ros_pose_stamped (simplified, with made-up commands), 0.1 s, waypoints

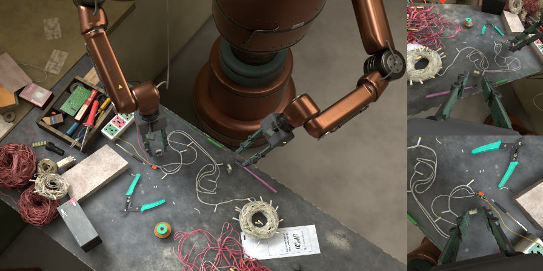R 509 -479 36, 26 4 -97, 20 -98 1, 38. L 609 -194 102, 17 -62 -76, -97 -26 -1, 38. Camera 1213 -481 1686, -40 9 -91, 17 99 3
right_pose: {position: {x: 0.5089, y: -0.4789, z: 0.0365}, orientation: {x: -0.986, y: -0.102, z: -0.132, w: 0.008}}
right_gripper: {position: 0.0383}
left_pose: {position: {x: 0.6093, y: -0.1939, z: 0.1017}, orientation: {x: 0.744, y: -0.572, z: 0.276, w: 0.208}}
left_gripper: {position: 0.0381}

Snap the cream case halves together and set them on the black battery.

right_pose: {position: {x: 0.4943, y: -0.4815, z: 0.0405}, orientation: {x: -0.944, y: -0.096, z: -0.315, w: 0.030}}
left_pose: {position: {x: 0.6090, y: -0.2065, z: 0.0565}, orientation: {x: 0.742, y: -0.572, z: 0.279, w: 0.210}}
